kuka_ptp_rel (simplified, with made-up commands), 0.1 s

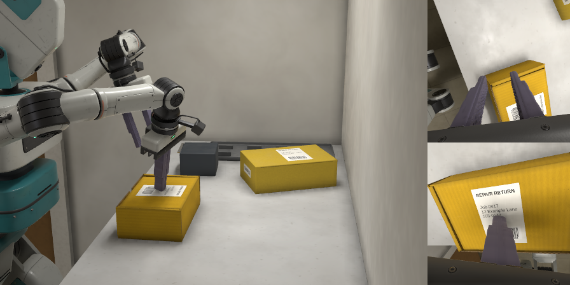R joints 114 20 -106 79 -49 82 -109, 467 -31 894, -17 25 -95, -32 -93 -19, 0. L joints 127 37 -93 119 -72 90 -13, 391 115 966, 31 -1 -95, 95 -8 31, 40. Torso joints 203. Base. Camera 856 -1391 1411, -17 94 -28, 98 18 -1

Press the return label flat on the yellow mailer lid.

R: PTP_REL {A1 0.78, A2 0.99, A3 0.36, A4 2.34, A5 0.16, A6 -0.27, A7 1.36}
R: GRIP(0.1)
L: PTP_REL {A1 -0.01, A2 -0.09, A3 -0.01, A4 -0.06, A5 -0.01, A6 0.00, A7 0.02}
